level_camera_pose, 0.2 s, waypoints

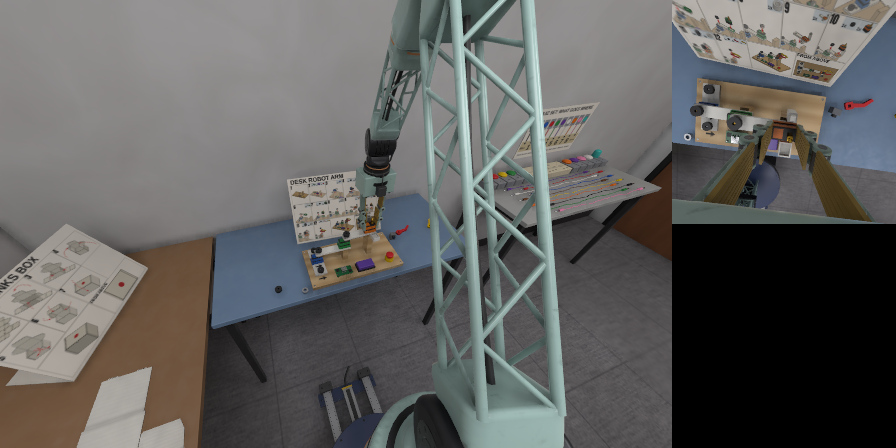R 137 646 740, 0 100 0, 95 0 32, 42. Base. Camera 826, 0 66 75, 100 0 0
R534662435500600500595500532042 B500500500

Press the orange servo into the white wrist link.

R534664435500600500595500532033
